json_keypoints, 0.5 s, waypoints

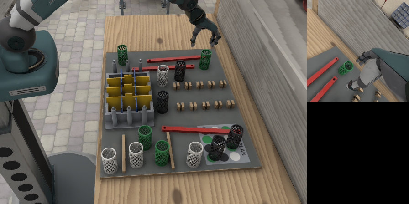R 740 59 162, -7 6 -100, 100 -2 -7, 69, tips 15 5 124, 23 89 126, 6 89 125. Base. Camera 265 -867 843, 19 67 -71, 97 -26 2
{"arm": {"points": [747.9, 51.8, 281.4, 695.3, 60.0, 164.9, 784.5, 57.8, 158.8], "thumb": [15.3, 4.6, 124.4], "index": [23.5, 89.2, 125.5], "middle": [6.0, 89.1, 125.3]}, "base": [0.0, 0.0, 0.000]}

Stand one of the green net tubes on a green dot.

{"arm": {"points": [773.1, 76.0, 246.6, 728.2, 72.5, 126.7, 817.5, 80.4, 126.5], "thumb": [15.3, 4.3, 124.4], "index": [23.4, 89.0, 125.5], "middle": [6.1, 88.9, 125.3]}, "base": [-0.2, 0.0, 0.000]}
